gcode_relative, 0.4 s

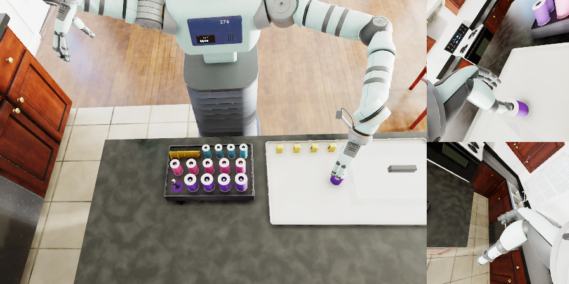R 327 -356 466, 0 0 -100, 83 -56 0, 81, tips 13 -10 103, 18 89 104, 3 90 105. L 557 381 127, 0 -1 -100, -88 47 -1, 48, tips 13 -9 104, 18 -69 105, 3 -70 105. Base. Camera 952 82 1046, -47 -9 -88, -2 100 -10

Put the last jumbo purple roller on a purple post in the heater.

T1 G91 G1 X0.3 Y0.3 Z0.0
T2 G91 G1 X-1.2 Y20.8 Z-24.2 A0.3 B0.1 C0.3 S48.0
